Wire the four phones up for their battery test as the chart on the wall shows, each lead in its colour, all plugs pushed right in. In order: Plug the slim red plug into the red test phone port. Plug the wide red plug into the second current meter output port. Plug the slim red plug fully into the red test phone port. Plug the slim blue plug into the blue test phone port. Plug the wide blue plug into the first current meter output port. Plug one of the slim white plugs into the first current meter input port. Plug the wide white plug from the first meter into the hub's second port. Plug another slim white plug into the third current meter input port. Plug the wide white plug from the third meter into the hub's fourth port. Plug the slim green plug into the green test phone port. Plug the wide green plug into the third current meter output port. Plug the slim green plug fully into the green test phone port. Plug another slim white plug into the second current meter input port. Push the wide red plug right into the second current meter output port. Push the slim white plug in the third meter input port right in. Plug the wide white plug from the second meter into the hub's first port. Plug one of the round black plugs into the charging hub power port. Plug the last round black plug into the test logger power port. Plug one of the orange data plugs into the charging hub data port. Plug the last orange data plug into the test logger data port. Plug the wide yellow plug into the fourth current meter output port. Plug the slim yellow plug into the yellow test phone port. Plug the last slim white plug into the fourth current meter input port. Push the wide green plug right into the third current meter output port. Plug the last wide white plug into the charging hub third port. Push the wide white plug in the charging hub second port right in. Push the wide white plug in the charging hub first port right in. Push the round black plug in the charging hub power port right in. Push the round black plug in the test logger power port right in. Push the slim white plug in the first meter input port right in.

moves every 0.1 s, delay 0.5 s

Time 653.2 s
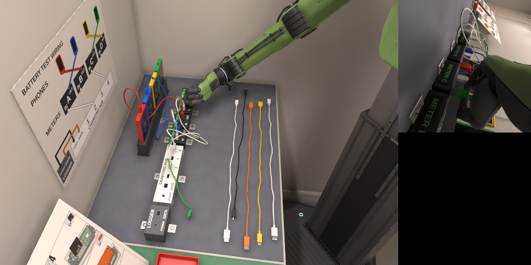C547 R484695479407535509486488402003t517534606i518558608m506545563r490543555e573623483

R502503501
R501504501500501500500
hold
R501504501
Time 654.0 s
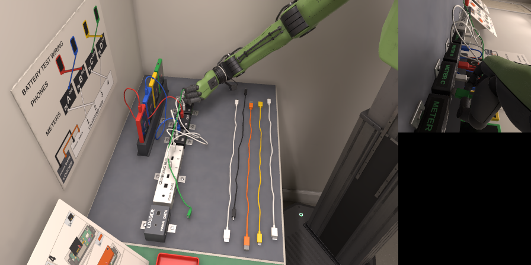C547 R483695479410542508482480404003t517534606i518559608m506545563r490543555e572622483

R502503502500500499500
R502503502500500498500
R503503501499500498500
hold
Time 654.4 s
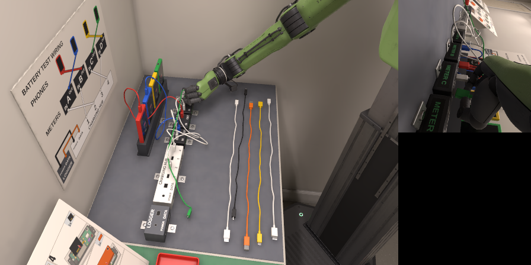C547 R483695479409542508482480404003t516534606i518559608m506545563r490543555e572623482

R503504502499501498500
hold
R503505501
R503506501
R503505501500501499500
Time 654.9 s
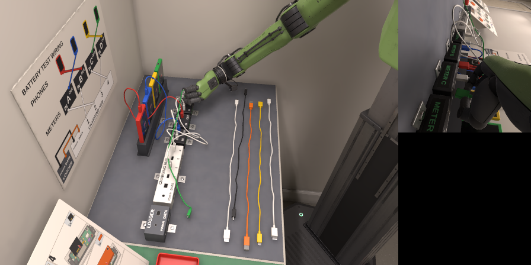C547 R483696479410543508482480404003t517534606i518559608m506545563r490543555e573622483

hold
hold
R500503502t502510495i502489495
R498502501501501500500t501500500i500499500
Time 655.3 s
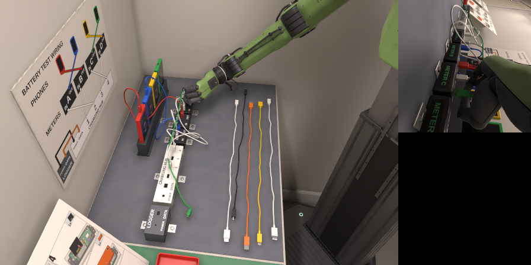C547 R484696479411544508481479404003t516534606i518559609m506545563r490543555e573622483

R497501501502500502500t500498500i500501500
R497500501503499503500t500497500i500502500
R497497500505498505500t500496500i500503500
R497494500507496507500t500496500i500503500
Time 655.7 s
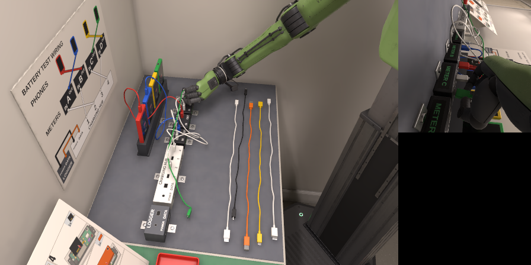C547 R484696479411544508480479404003t516534606i518559609m506545563r490543555e573622483

R497492499506496507500t500498500
R498492499504497505500t500501500i499503500
R498495499502498502500t500501500
Ri499503499m500499505r500498504
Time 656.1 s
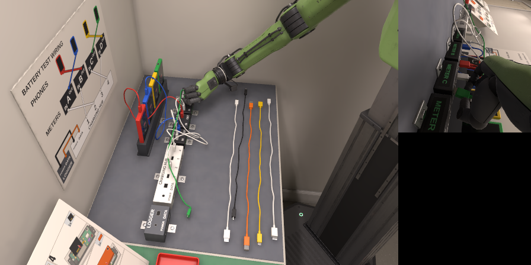C547 R483696480410542509481480404006t516532606i518561609m506545563r490543555e572623482

Rt501500500m500499506r500497506
R500500500m500500506r500497507
Rm500500506r500499506
R501499499i500501500m500499505r500500505
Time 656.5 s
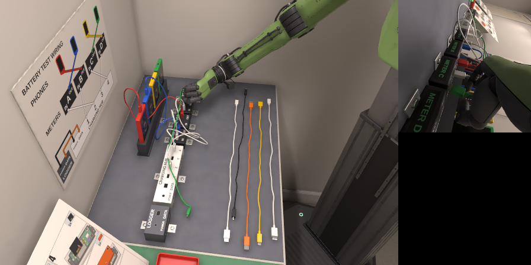C547 R482693480406533508487487402010t516529606i518563609m506545563r490543555e572622483

R502498499500499499500m500499504
Ri499500500
Rm500500501
Ri500499501m500500501
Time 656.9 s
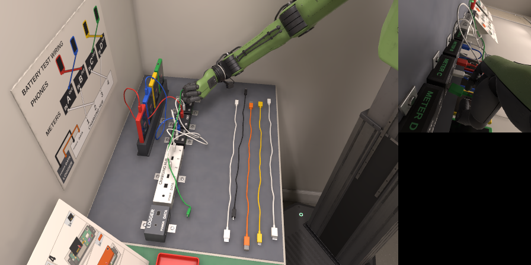C547 R482692480406533507488488401009t517530606i518565607m506544568r490540561e572622483

hold
hold
Rt500504501i500495500
hold
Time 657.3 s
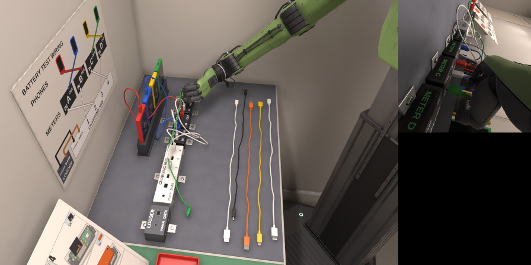C547 R482692480406534506489488401009t517530606i517565607m506544573r490540566e572621484

Rt500504500i501494499
Ri501494500
Ri501495500
Rt500501500i500495500
Rt500502500i500495499
Rt500503500
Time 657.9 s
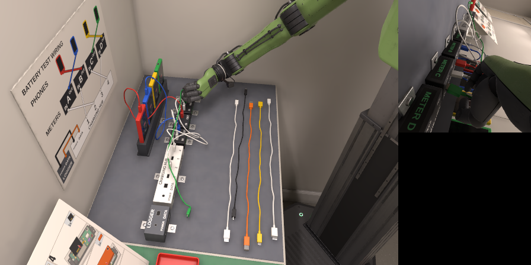C547 R482692479406534506489488401005t517533607i518561608m507543574r490540566e572621484

Rt500504500i500499500
Rt501502498i501497498
Rt501507496i502492496m500500497r500500497
Rt502511493i503487492
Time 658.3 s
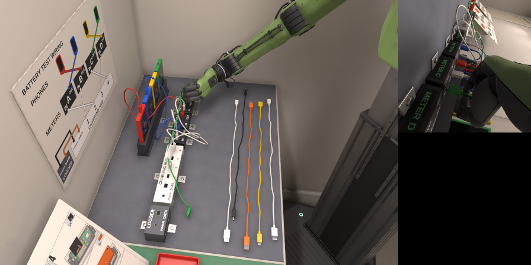C547 R482692479406534506489488401000t517535606i519555608m507543574r490540566e572621484

Rt502512494m500500497r500500497
Rm500500497r500500497
Rm500500497
Rm500500497r500500497
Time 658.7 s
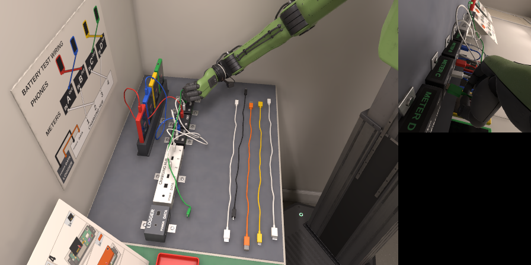C547 R482692479406534506489488401000t517537607i519554608m507543574r490540566e572621484

Rm500500497r500500497
Rm500500497
Rm500500497r500501497
R500500499501500500500
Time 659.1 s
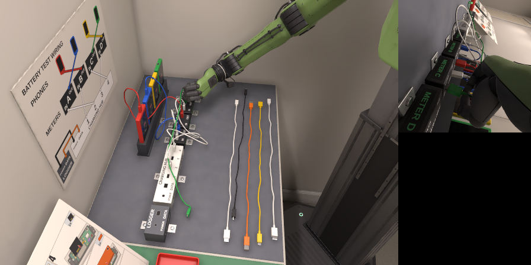C547 R482692479406534506489488401000t518538605i519552607m507544570r490540562e572621484

R500500498m500501498
R501501498501500500500m500501498r500501499
R501502498502500499500
hold
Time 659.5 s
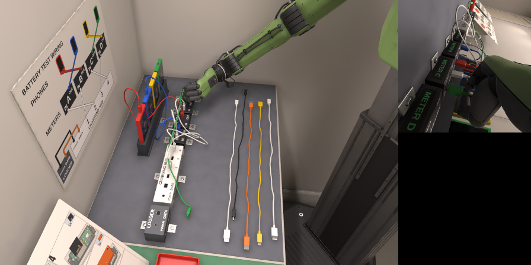C547 R482692479406534506489488401000t518538605i519552607m507544567r490540559e572621484

R501503500502500500500
R501504500
R500505500501501500500
R500505501501501499500
